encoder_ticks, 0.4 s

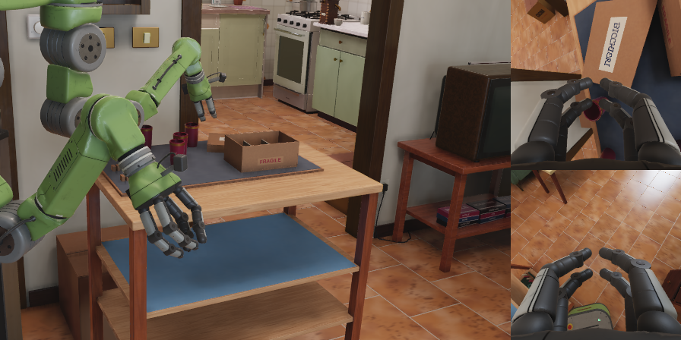R joints -3 -12 43 117 45 -140 153, 512 -208 143, 62 -11 -78, -20 -98 -2, 10, tips 18 -13 147, 18 13 146, -18 13 146, -18 -13 146. L joints 71 -7 74 57 33 -112 77, 248 730 127, 12 53 -84, 41 -80 -45, 10, tips 18 13 146, 18 -13 147, -18 -13 147, -18 13 146. Torso joints 626. Base. Camera 824 -1128 618, -20 92 -33, 97 23 6
2013,1909,2534,3377,2565,458,3791,10,18,-13,147,18,13,146,-18,13,146,-18,-13,146,2857,1974,2891,2699,2427,771,2923,10,18,13,146,18,-13,147,-18,-13,147,-18,13,146,626,0,0,2048

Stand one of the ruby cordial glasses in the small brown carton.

2013,1910,2539,3374,2568,453,3794,10,18,-13,146,18,13,147,-18,13,147,-18,-13,147,2900,1905,2901,2742,2403,867,3215,10,18,12,147,18,-13,147,-18,-12,146,-18,13,147,624,0,0,2048
